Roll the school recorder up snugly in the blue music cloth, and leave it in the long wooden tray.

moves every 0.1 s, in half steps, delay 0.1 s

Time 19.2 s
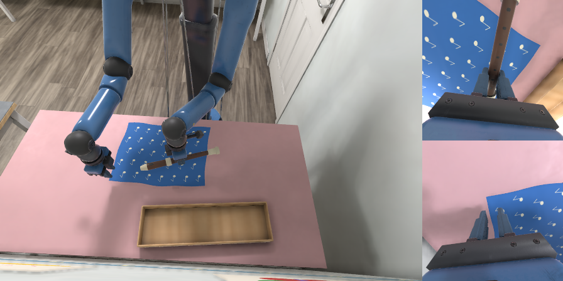C559 R406693324500600500507500600024e417634403 L472694339500600500525500403022e513650406

L415516522500524500500
L437530517500524500500
L464536509499524502500
L486532503499522502500
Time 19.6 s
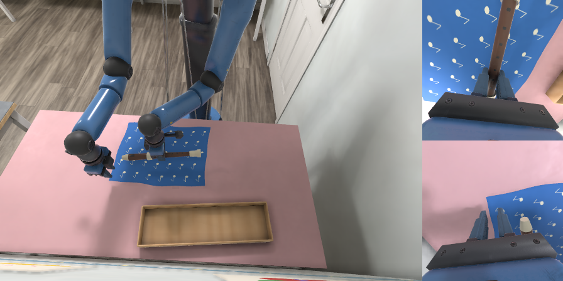C559 R406693324500600500507500600024e417634403 L453698344501600500505500400022e504647404

L497518501499514502500
hold
hold
hold
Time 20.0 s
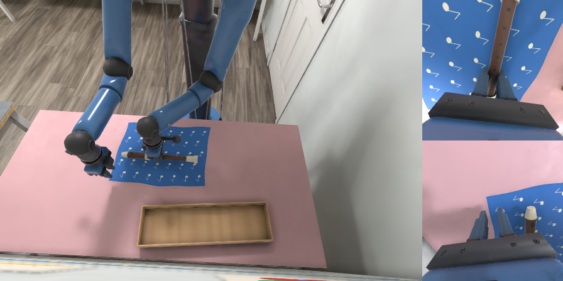C559 R406693324500600500507500600024e417634403 L451703345500600499494499400022e504647405

L503512499503502499500
L505524498
L503522499
L500512500500500500522
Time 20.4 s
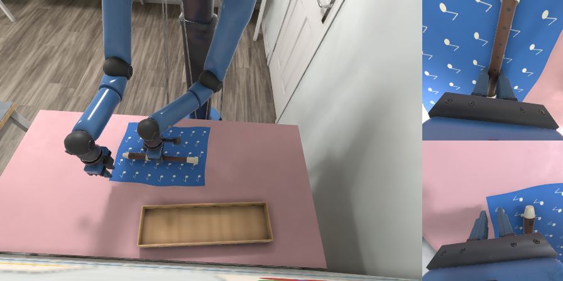C559 R406693324500600500507500600024e417634403 L451706344500600501493501400022e504647404

L500504500
hold
L500500500
hold
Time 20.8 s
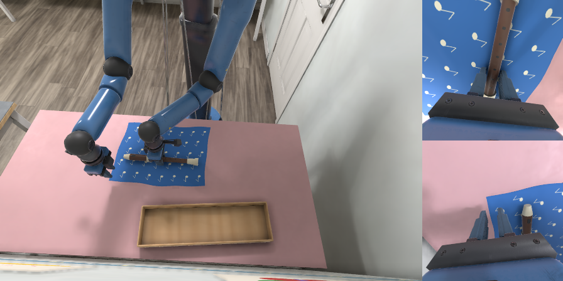C559 R406693324500600500507500600024e417634403 L451707344500600501493501400043e504647404

hold
hold
hold
R500502500 L501476503
R500504500 L503452499
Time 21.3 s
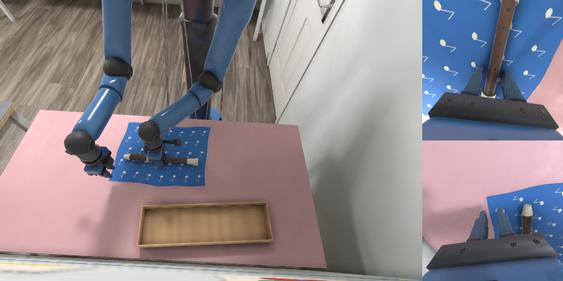C559 R406693324500600500507500600024e417634403 L451708344500600501493501400044e504647404

R499506502 L515438491
R499508502 L532436481
R500512500 L559460466500502500500
R501512498 L580488453500502500480
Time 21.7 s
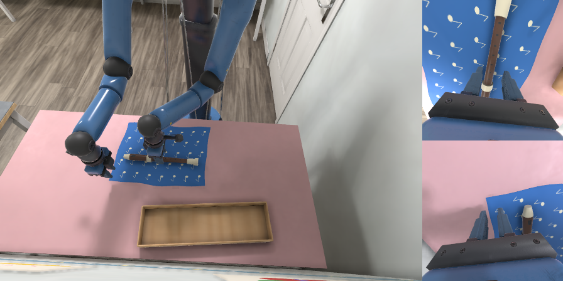C559 R406695324500600500507500600024e417634403 L456694341500600500493500400044e506647403

R500512500 L591504447
R500514500 L591506447
R500514500 L589508446
R497512501500502500500 L587508447
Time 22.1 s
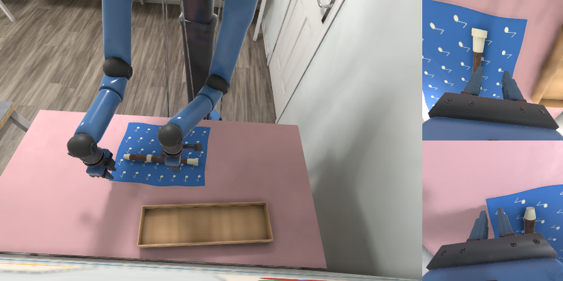C559 R406699324500600500507500600024e417634403 L476694329499600501492501400034e513647399

R497510501 L575512455
R500508500 L559520466498500499500
R500506500 L537526478
R499504502 L518526488
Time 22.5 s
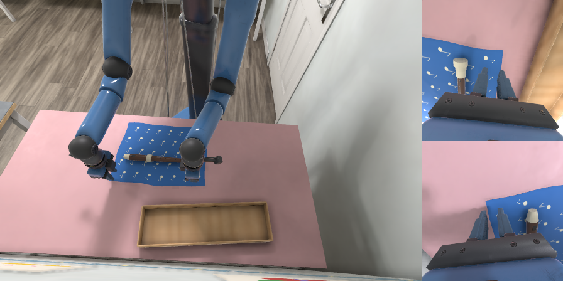C559 R405701324500600500508500600024e416634402 L490698321500600501492501400024e516646396

R499502502 L506516496
hold
hold
hold
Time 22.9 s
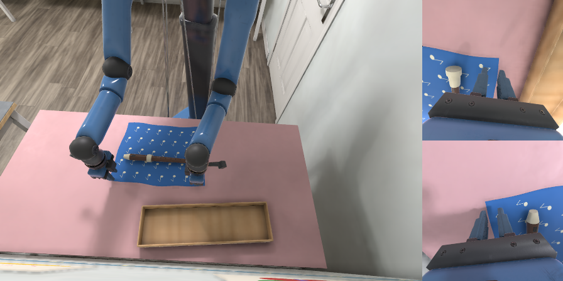C559 R405701324500600500508500600024e416634402 L493701319500600500492500400024e517646395

R492514503498500499500 L511516505
R486530507498498499500 L520530508
R491532507 L515530506
R497524503 L506524502
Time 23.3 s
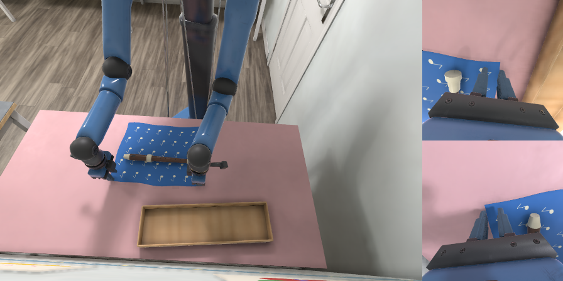C559 R404706325500600500507500600024e416634403 L495706320500600500492500400024e518647397

R498516499 L502518501
R498512499 L500514500
R500508500
R499506502500500500490 L499506502500500500490
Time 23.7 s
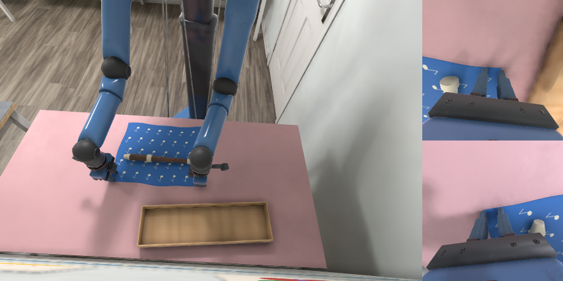C559 R403709325500600500507500600024e415633402 L496709320500600500492500400024e518647397

R500506506 L500508506
R500506511500500500490 L500508511500500500490
R502506516 L500506515500500500490
R502506516500500500492 L501508518500500500493
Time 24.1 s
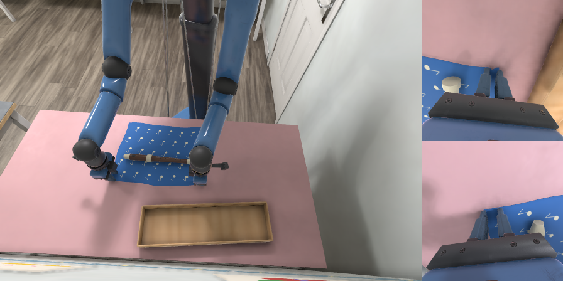C559 R403709326500600499507501600016e416635404 L496709321500600499492499400014e519647398

R502506512500500500493 L502508512501498498494
hold
R499506502503500499495 L501508503502500501500
hold
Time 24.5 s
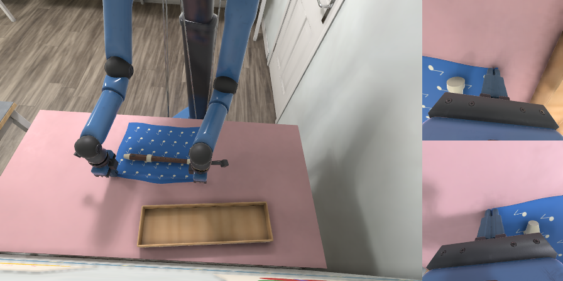C559 R404709328500600499507501600002e416636406 L496709323500600499493499400003e519648400

hold
R499492502496500500500 L500492504498500499500
R500476504491500501500 L500476506494500500500
R500458515489500500500 L502458512489500500500
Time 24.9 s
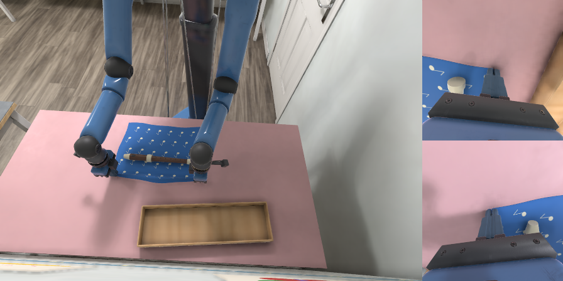C559 R404708328500600498507502600002e416637407 L496708323500600498493499400003e519649401

R501448529488500502500 L505450526487500501500
R503446546487500501500 L505450541487500501500
R503448562487500501500 L506456554488500502500
R502464568 L505468561493500501500
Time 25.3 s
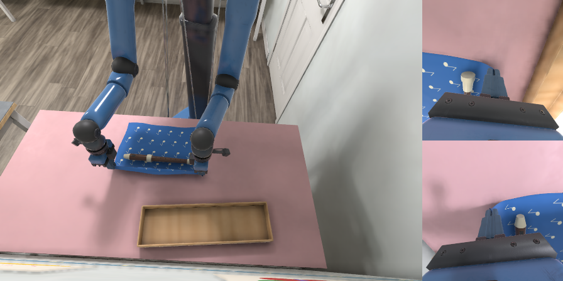C559 R404696336500599487507513599002e418647424 L497697330499599488493488401003e523653414

R503484566 L504484564498500499500
R504508560 L504506560
R502526553 L505524552
R502540538 L504536536
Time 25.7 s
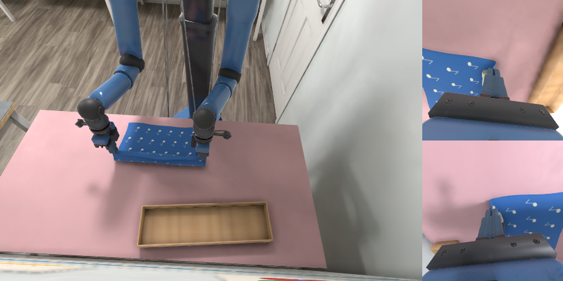C559 R405694348499599485507515599002e420651434 L497694342499599485493485401003e525654424

R501548524 L502542520
R500546511 L501542507
R500538500500500500520 L500536500500500500519
R499524497 L501524498
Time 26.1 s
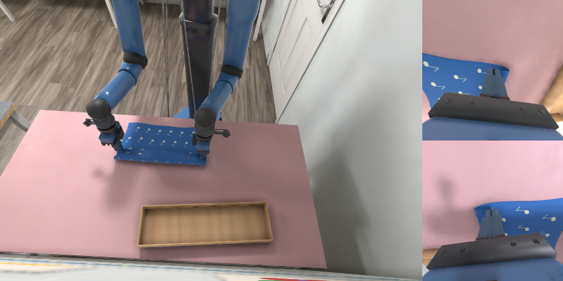C559 R405703354499599486507514599002e421653441 L498703348499599486493486401003e528655429

R498512499 L502516501
hold
R500502500
hold
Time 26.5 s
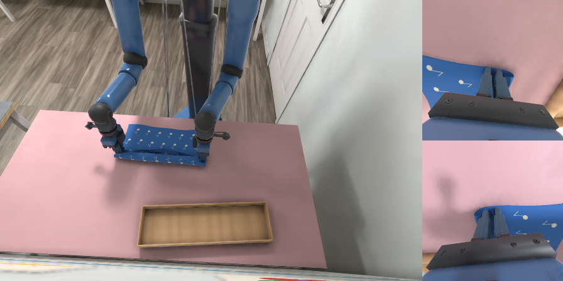C559 R405707354499599486507514599022e421653441 L498707348499599486493486401022e528655430

hold
hold
hold
R501484509 L501484509
R501468518500502500500 L500470515500498500500
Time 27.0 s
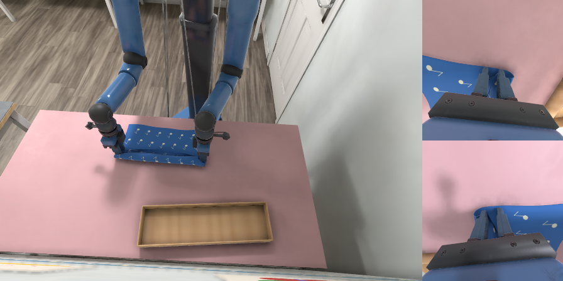C559 R405707354499599486507514599022e421653441 L498707347499599486493486401022e528655430

R507460516496514498500 L501472513498486504500
R514458508493524495500 L500478506496474505500
R534466497494530493500 L497478501495470507500
R554478485494530493490 L493476497495470507490
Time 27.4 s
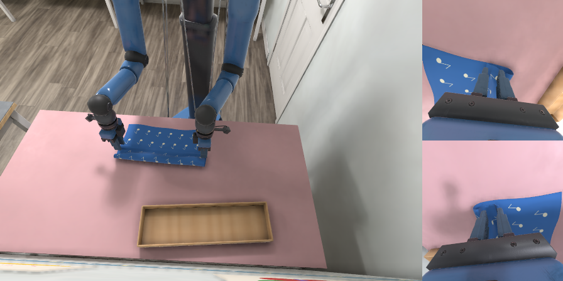C559 R407699357499599483517517597022e422654444 L498701350499599484504484401022e529655432

R567492478496530494500 L487480490495470507500
R571500475496530494500 L483488482495470507500
R569502474494530493500 L481494479495468507500
R569504474492530493500 L481500479494468508500
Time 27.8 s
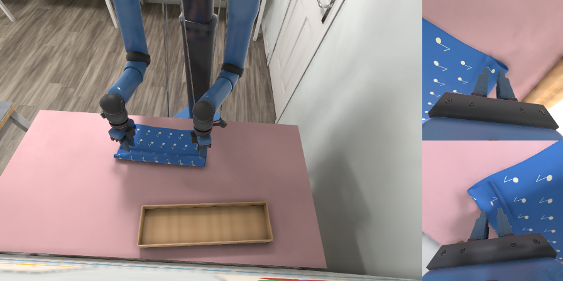C559 R420696353499598480540519590022e424653443 L495697348498598480527481406022e528655431

R564504476492530493500 L482502480494470508500
R559502479494532493500 L484502481495470507500
R549500481494530493500 L487502484495470507500
R536500487494528493500 L492502488495472507500
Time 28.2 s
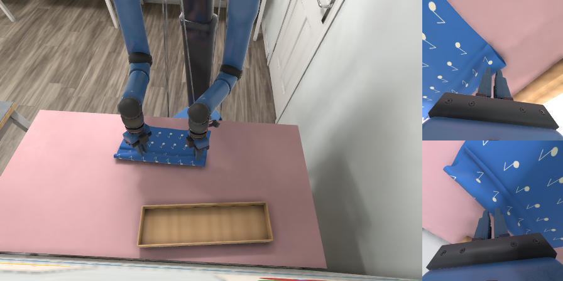C559 R435697347498597475561521576012e427653440 L491697343498597475550480416012e527655428

R520502493496518494500 L496500494496484505500
hold
L500500500500500500500
hold
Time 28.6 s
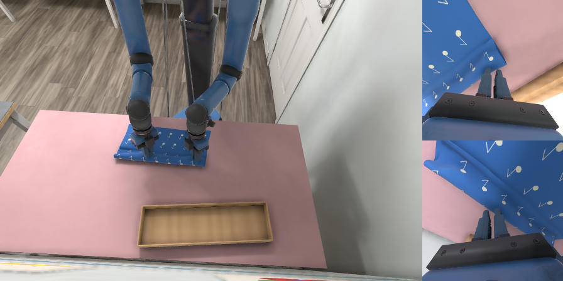C559 R440697345498596472572521566012e428652439 L490697342498596472562479424012e527655428

L500500500
R497510501 L501500509
R497520503502502501500 L501500518500502500500
R499516508 L502500516
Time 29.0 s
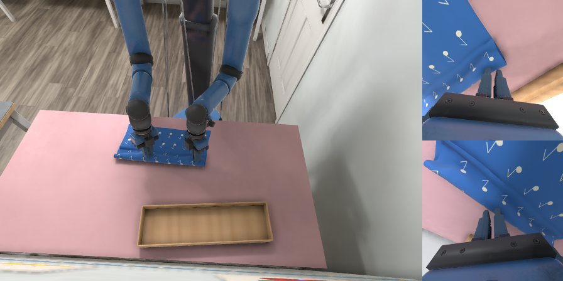C559 R439699345498596472572520567012e428653440 L490697343498596473562480424012e527655430

R500506515500502500500 L502500512
R501504520 L501500509
R501504518 L500500506
R501504518 L500500506
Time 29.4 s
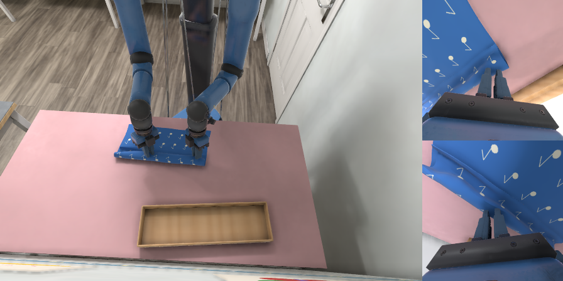C559 R440700349498596473573520566012e428653443 L491697345498596473561480423012e528655431

R503504519 L501500509
R502506520 L501500509
R501506520 L501500507
R501506518 L500508496
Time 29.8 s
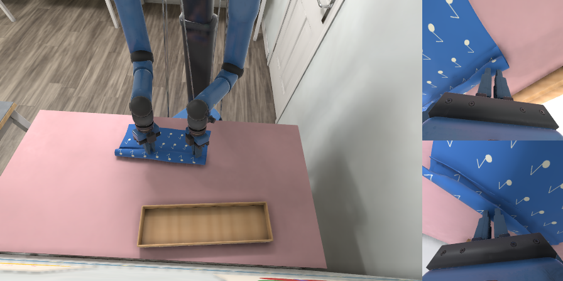C559 R440701353498596472573521566012e427654447 L491698347498596473561480423012e529655433

R502506516 L499516487
R502504516 L500514496
R501502518 L502506512
R501492518 L502506520
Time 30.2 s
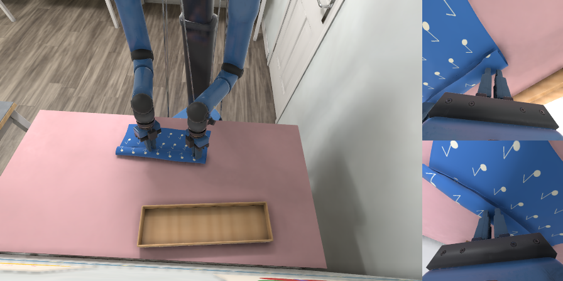C559 R440701356498596472573521566012e427654450 L491700346498596473561480424012e529655432

R500482511 L501506518
R499482493 L501506518
R498486478 L501504518
R498494473 L501504518
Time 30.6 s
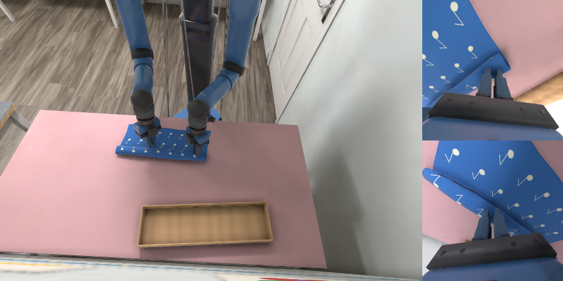C559 R440698358498596473573520566012e426654451 L491700350498596472561479424012e530655435

R499502476 L501506518
R499508491 L502506520
R501512507 L502506520
R502510516 L501506518
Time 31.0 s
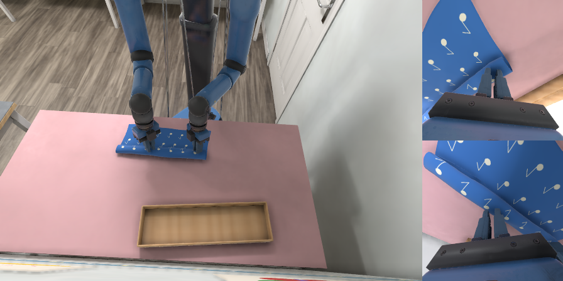C559 R440699353498596473573520566012e427654448 L491701354498596472561479424012e533655439

R501504518 L501504518
R501506518 L501494518
R501506518 L502486512
R501504518 L500484494
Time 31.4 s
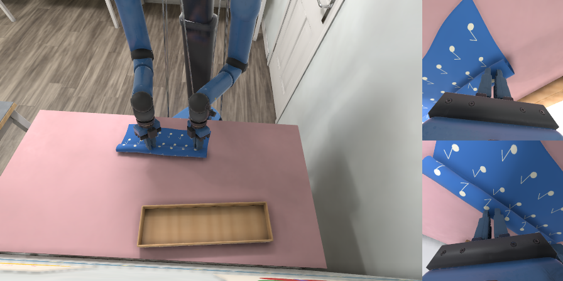C559 R440700357498596473573520566012e426655451 L492700358498596472561479424012e534654442

R501506518 L498484480
R500506511 L498490484
hold
R499504502
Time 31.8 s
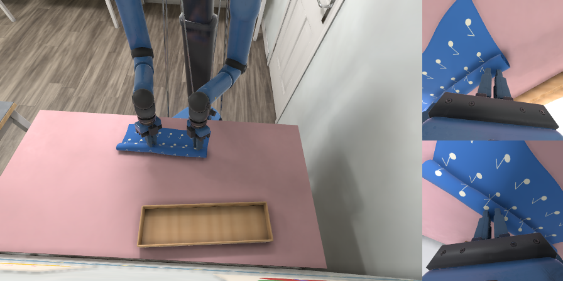C559 R441700360498596472573521565012e426655454 L491697355498596473561480424012e533655439

hold
hold
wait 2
L498502499
hold
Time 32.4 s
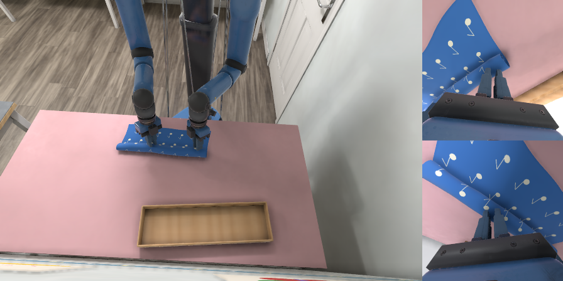C559 R441700360498596472573521565012e426655454 L491697355498596473561480423012e533655439

hold
hold
R501506509500502500500 L498500478500504500500
R502508516500504500500 L496504462
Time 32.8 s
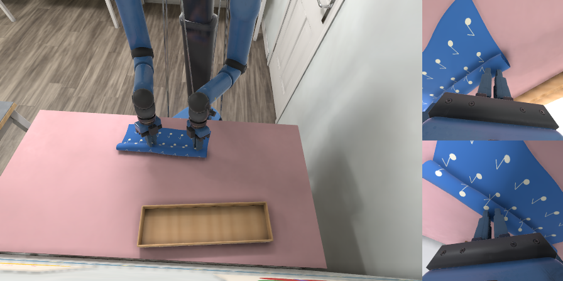C559 R441700360498596472573521565012e426655454 L491698355498596473561480423012e533655439

R501510518 L498510478500502500500
R501508518 L501514503
R501504518 L502510516
R502498516 L503510519
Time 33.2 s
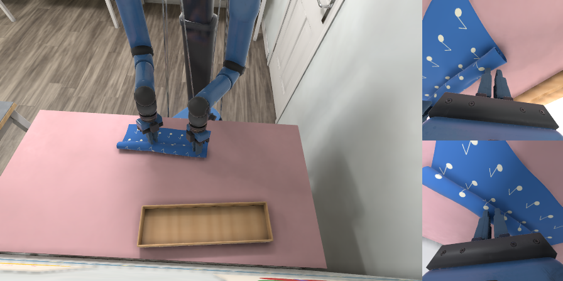C559 R441701365497596472574521564012e425655458 L491699352497596473559480422012e531655436

R501490513 L504512517
R501486507 L504512517
R501484487 L503512519
R498486469 L502512520
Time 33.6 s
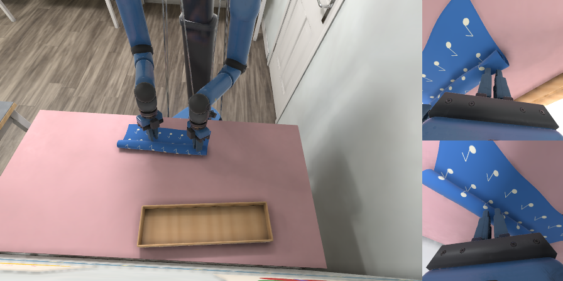C559 R441699367497596472574521564012e425655460 L491699356497596472559480422011e533655439

R497494466 L503510519
R496502472 L503512519
R497508490 L502512520
R501512507 L504512521
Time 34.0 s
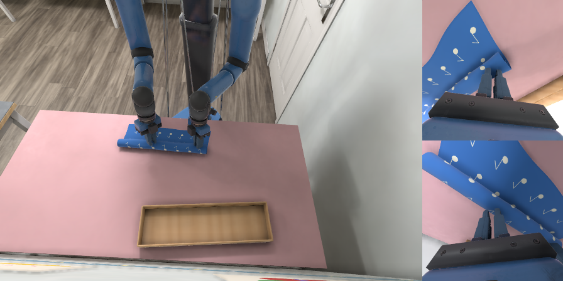C559 R441698360497596472574521564012e426655454 L492700359497596472559479422011e535654443

R503512514 L503512519
R502506516 L503506519
R501506518 L502498516
R501506518 L503488510
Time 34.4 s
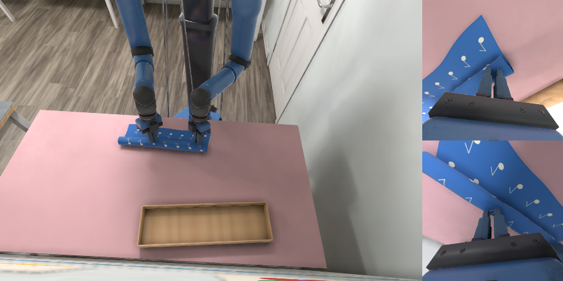C559 R441700364497596472574521564012e425655458 L492700364497596472559479422012e538654446

R501506518 L500484494
R502506516 L497486481
R502504512 L498492484
hold
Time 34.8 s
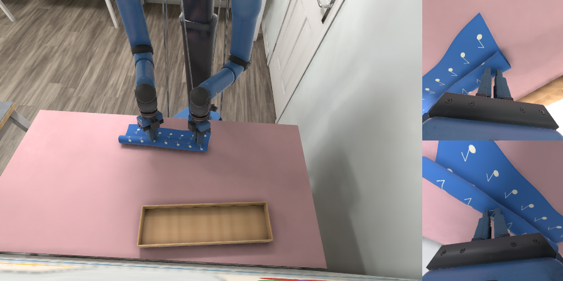C559 R441700367497596472574521564012e425655460 L492698362497596473559479422012e537654445

hold
hold
R501506509 L499500487
R502508516 L496502477
